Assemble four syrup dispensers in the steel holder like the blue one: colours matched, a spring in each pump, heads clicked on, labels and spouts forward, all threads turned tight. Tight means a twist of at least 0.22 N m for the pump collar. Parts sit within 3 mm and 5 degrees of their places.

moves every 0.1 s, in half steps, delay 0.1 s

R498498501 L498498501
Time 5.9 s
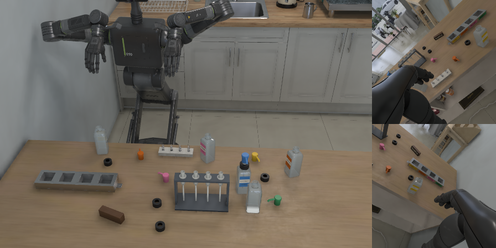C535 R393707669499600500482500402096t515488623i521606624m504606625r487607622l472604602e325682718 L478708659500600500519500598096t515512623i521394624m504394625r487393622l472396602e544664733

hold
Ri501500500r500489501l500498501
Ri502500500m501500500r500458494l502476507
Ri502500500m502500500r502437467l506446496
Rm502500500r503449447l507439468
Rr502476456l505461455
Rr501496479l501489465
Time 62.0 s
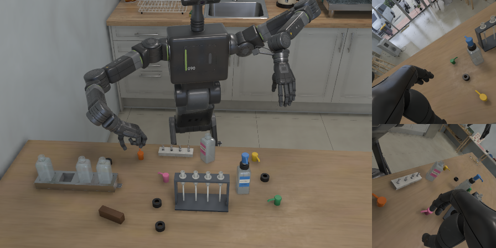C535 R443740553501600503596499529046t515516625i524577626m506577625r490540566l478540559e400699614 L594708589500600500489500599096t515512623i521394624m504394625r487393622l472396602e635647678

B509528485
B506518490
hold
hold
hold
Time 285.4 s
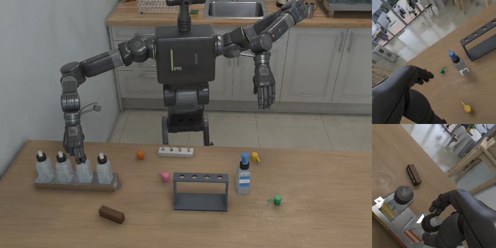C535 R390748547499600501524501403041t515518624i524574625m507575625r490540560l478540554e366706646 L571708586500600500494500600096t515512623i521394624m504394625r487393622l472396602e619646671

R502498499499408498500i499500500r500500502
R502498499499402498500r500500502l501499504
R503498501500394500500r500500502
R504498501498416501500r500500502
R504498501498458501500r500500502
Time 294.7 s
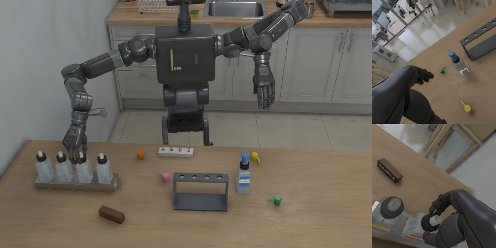C535 R390749547500600501483501401039t515520625i524574625m506574625r490543556l478542551e366707645 L571708586500600500494500600096t515512623i521394624m504394625r487393622l472396602e619646671

R502498499499412498500r500498504l500498504
R502496499497414499500r500499507l501498506
R502496499497410499500r500499505
R503498501499402498500l501499504
R503498501499402498500r500500502
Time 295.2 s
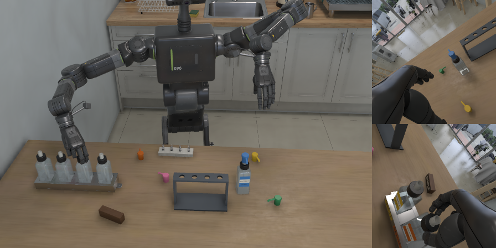C535 R390748547500600500561501420040t515519625i524574625m506574625r490541564l479539557e369708641 L571708586500600500494500600096t515512623i521394624m504394625r487393622l472396602e619646671

R504498501500434500500r500500501l500500501
R504498501500474500500
hold
hold
hold
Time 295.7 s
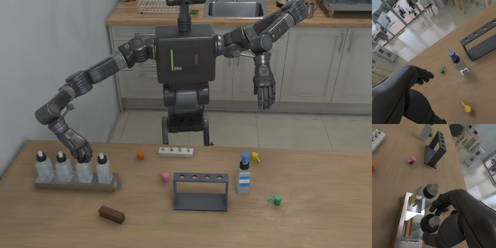C535 R390749547501600500590500457040t515519625i524575625m506574625r490540566l478539559e376709629 L571708585500600500494500600096t515512623i521394624m504394625r487393622l472396602e619646671

hold
hold
R498498501
hold
R501498502
hold
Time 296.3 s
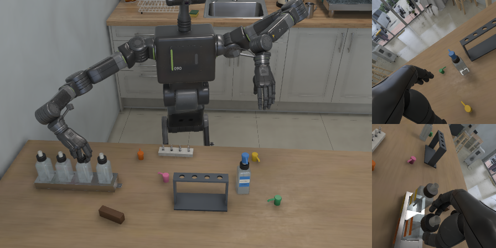C535 R390749547500600500590500457040t515519625i524575625m506574625r490540566l478539559e376709629 L571708585500600500494500600096t515512623i521394624m504394625r487393622l472396602e619646671

hold
Rt500506500i500495500m501495500
hold
R501498502501502502500i500495500m500495500
Rt500500499m500495500
R501498502498502501500t500504499m500499499
R501498502498510501500t501511498i499496499m500497499r500500499l500501499e488494513
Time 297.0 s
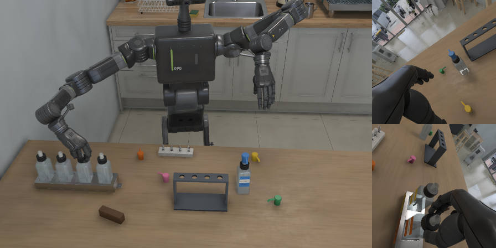C535 R390749547500600501590501456032t515522625i524570626m506569626r490540566l478539559e376709630 L571708585500600500494500600096t515512623i521394624m504394625r487393622l472396602e619646671

R501498502500546500500t501518496i499493498m500495498r500500497l501500497
R499498503500584500500t501519496i499492498m499493498l501501497
R499498503500594500500i499491498m499492497r500500497
R501498502500590500500t503517496r500500497l501501498
R503498501500588500500l500500498
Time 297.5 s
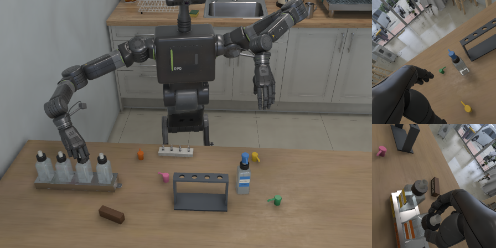C535 R389749547499600501558501419029t514525624i524569625m506569625r490540563l479540556e368707641 L571708586500600500494500600096t515512623i521394624m504394625r487393622l472396602e619646671

R503498501500588500500r500500497l500500498
R500498500500588500500
R500498500500594500500r500501497l500501498
R500498500498600501500
R500498500498604501500
